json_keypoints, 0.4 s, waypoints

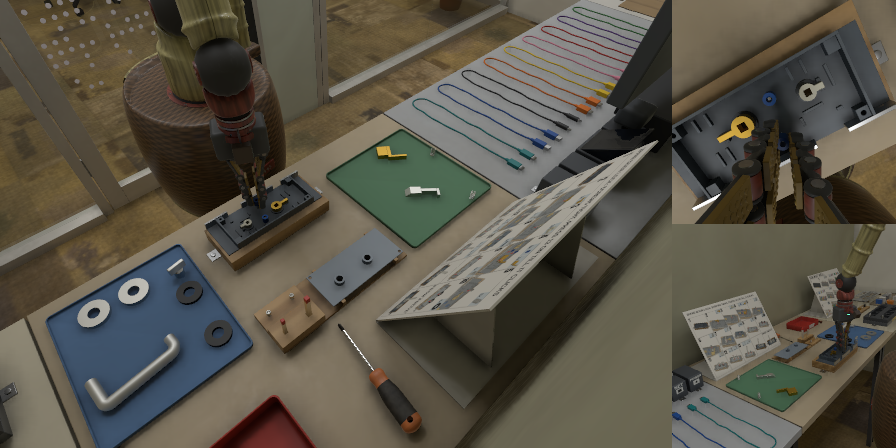R 356 -172 889, 0 0 -100, -63 -78 0, 8. Base. Camera 826 -517 1479, -39 50 -77, 80 60 -1
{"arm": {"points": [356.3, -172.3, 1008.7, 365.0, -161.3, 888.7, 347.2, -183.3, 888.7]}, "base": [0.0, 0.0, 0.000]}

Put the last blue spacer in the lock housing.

{"arm": {"points": [356.7, -172.7, 1000.7, 362.5, -164.3, 880.7, 349.7, -180.4, 880.7]}, "base": [0.2, 0.0, 0.000]}
